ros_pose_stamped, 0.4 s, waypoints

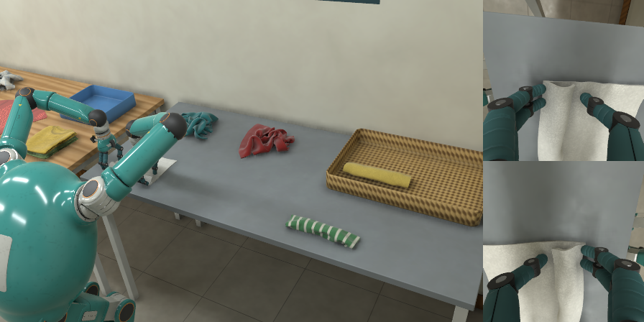R 450 -97 20, 6 1 -100, -100 1 -6, 50, tips 0 -33 145, 12 34 146, -12 33 146. L 462 107 21, 7 0 -100, 100 0 7, 52, tips 0 34 146, 12 -34 146, -12 -35 146. Base. Camera -699 -1317 1153, 69 46 -56, 49 -86 -10
right_pose: {position: {x: 0.4497, y: -0.0966, z: 0.0197}, orientation: {x: -0.705, y: 0.709, z: -0.018, w: 0.023}}
right_gripper: {position: 0.0496}
right_thumb: {thumb_x: 0.0000, thumb_y: -0.0330, thumb_z: 0.1451}
right_index: {index_x: 0.0115, index_y: 0.0340, index_z: 0.1458}
right_middle: {middle_x: -0.0115, middle_y: 0.0333, middle_z: 0.1463}
left_pose: {position: {x: 0.4622, y: 0.1073, z: 0.0207}, orientation: {x: 0.707, y: 0.707, z: 0.024, w: 0.025}}
left_gripper: {position: 0.0516}
left_thumb: {thumb_x: 0.0000, thumb_y: 0.0342, thumb_z: 0.1455}
left_index: {index_x: 0.0115, index_y: -0.0343, index_z: 0.1464}
left_middle: {middle_x: -0.0115, middle_y: -0.0347, middle_z: 0.1460}
base: {forward: 0.0000, left: 0.0000, turn_left: 0.000}

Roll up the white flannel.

right_pose: {position: {x: 0.4509, y: -0.0975, z: 0.0181}, orientation: {x: -0.704, y: 0.709, z: -0.025, w: 0.031}}
right_gripper: {position: 0.0397}
right_thumb: {thumb_x: 0.0000, thumb_y: -0.0275, thumb_z: 0.1454}
right_index: {index_x: 0.0115, index_y: 0.0284, index_z: 0.1469}
right_middle: {middle_x: -0.0115, middle_y: 0.0272, middle_z: 0.1466}
left_pose: {position: {x: 0.4631, y: 0.1075, z: 0.0188}, orientation: {x: 0.706, y: 0.707, z: 0.030, w: 0.030}}
left_gripper: {position: 0.0393}
left_thumb: {thumb_x: 0.0000, thumb_y: 0.0275, thumb_z: 0.1458}
left_index: {index_x: 0.0115, index_y: -0.0273, index_z: 0.1471}
left_middle: {middle_x: -0.0115, middle_y: -0.0279, middle_z: 0.1468}
base: {forward: 0.0001, left: -0.0002, turn_left: 0.000}
